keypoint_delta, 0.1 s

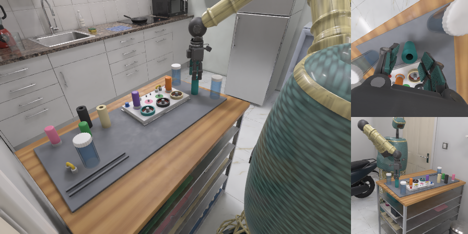R 99 419 946, 0 100 0, 15 0 -99, 58. Base. Camera 546, -1 60 80, 100 2 0

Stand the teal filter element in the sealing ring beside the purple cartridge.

R500520499499501500499501500 B500500500
